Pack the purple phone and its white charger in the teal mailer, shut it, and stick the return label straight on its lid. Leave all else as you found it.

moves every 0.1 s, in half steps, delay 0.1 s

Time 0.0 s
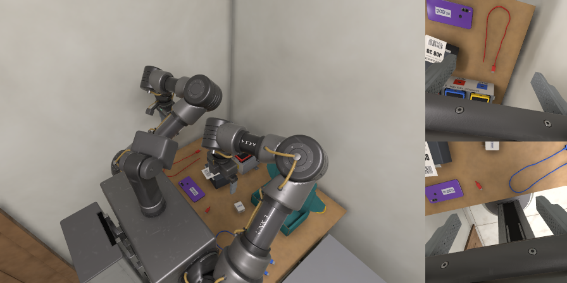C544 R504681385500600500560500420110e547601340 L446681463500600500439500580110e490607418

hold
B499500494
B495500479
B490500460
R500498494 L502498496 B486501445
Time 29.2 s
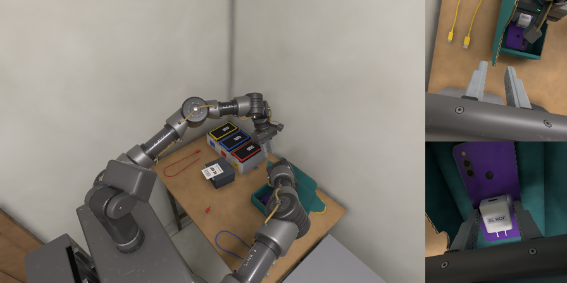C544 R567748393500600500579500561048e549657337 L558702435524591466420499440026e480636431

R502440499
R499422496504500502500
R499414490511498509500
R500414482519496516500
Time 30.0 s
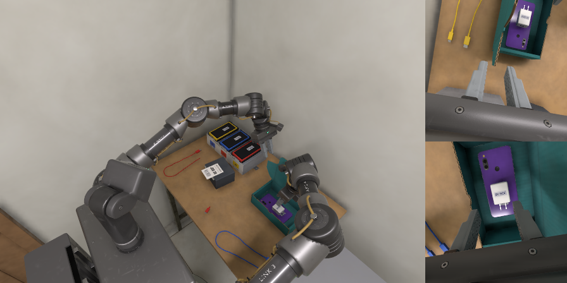C544 R568722388484597519578500563048e564642315 L558702436524591466420499440026e480636431

R542440459552498545500
R551444464553498547493
R565448471554500548500
R574452479556502547500
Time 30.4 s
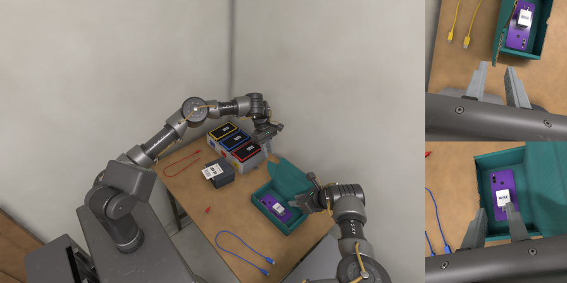C544 R575710381457576549576501565028e577650288 L558702435524591466420499440026e480636431

R576458490556504547500
R575462499556504544500
R566470512553506541500
R557476520551508538497
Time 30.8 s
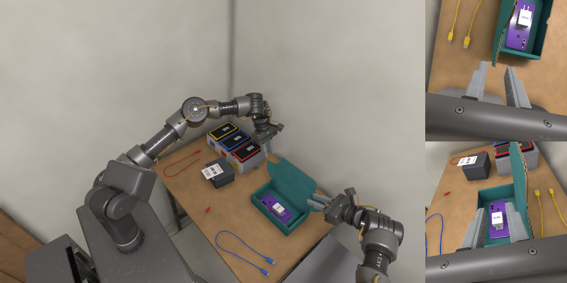C544 R590701378440537571577500564028e580665281 L558702435524591466420499440026e480636431

R539486522540506532500
R524492519528504521500e489552533
Re492526518
R501500504505502503500
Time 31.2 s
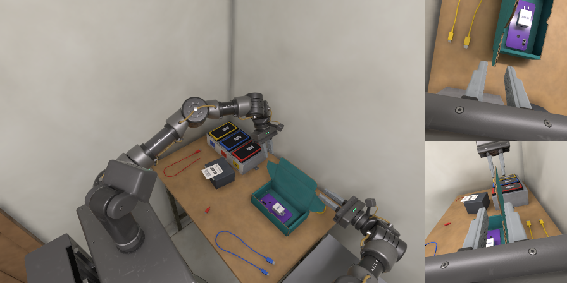C544 R599697381439503579579499561025e577677289 L559702435524591466420499440026e480636431

hold
hold
hold
hold
R500500500
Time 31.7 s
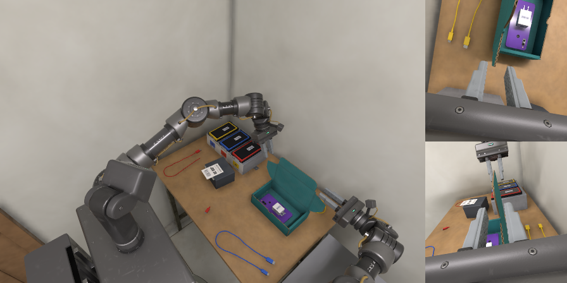C544 R599697382439500579579499561025e577679289 L558702435524591466420499440026e480636431

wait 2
R497500505 L502508496
R491500511500500500497 L505518493500500500497
R483500520 L508534488
R480500525 L513544484
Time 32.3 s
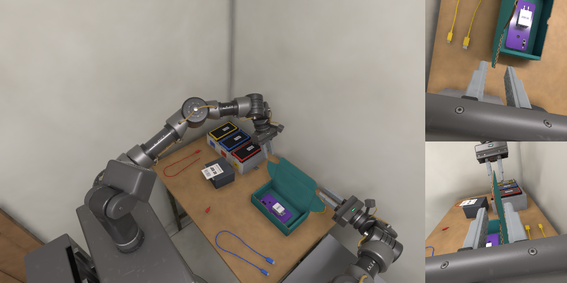C544 R598697383439500579579499561025e577679290 L559704435524591466420499440026e480636431

R478498529500500500496 L513550481500500500496
R481498527 L513546481
R486498520500500500495 L510534487502500499496
R488500513 L506522492
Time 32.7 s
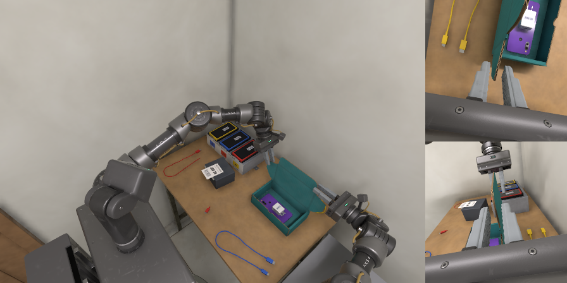C544 R594697388439500579579499561018e576680291 L561713431524591465420498440019e482642431

L502510496
hold
hold
R500500500500500500497 L500498500499500498496
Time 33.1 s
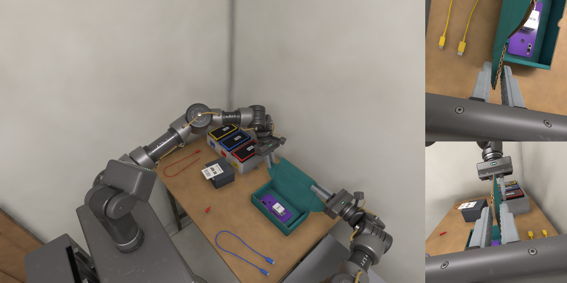C544 R593697390439500579579499561013e576680291 L562716430525591466420499440015e482644431

R500500500500500500497
R500500500500500500497 L500500500500500500497
hold
R500500500500500500497 L500500500500500500497
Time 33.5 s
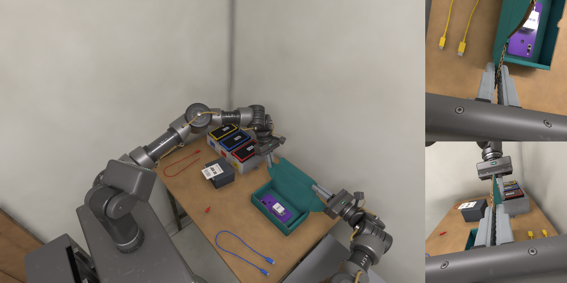C544 R593697390439500579579499561003e576680291 L562716430525591466420499440006e482644432

hold
hold
hold
R497500497508500491500
R495500497516500479505
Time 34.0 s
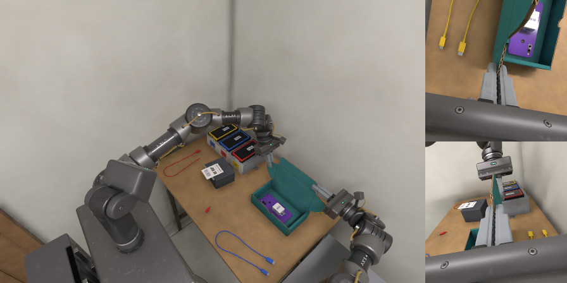C544 R593697390439500579579499561002e576680292 L562716430525591466420500440002e482644432

R491502492530500461500
R487504490541500447500
R484508487548500436500
R484512487552500432500 L499498498498500501500
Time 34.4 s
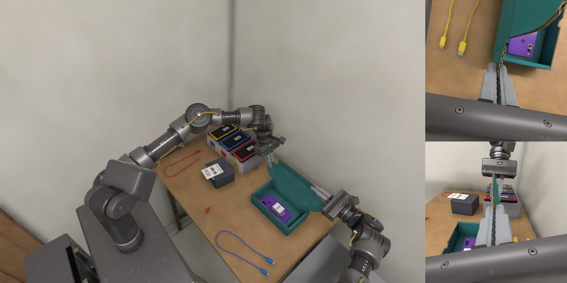C544 R591697388439500579574464557002e577682287 L562716430525591466420500440002e482644432

R485514489554500428500
R488518489554500428500
R489520491554500428500
R491522492552500429500
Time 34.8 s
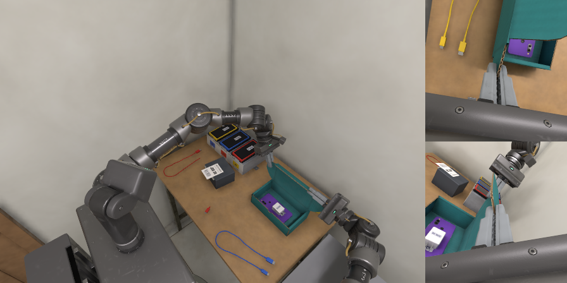C544 R588700386439500580545418534002e578684280 L562716430525591466420500440002e482644432

R493524495552500429500
R497524497552500429500
R500524500552500429500
R501524502551500427500 L500500500
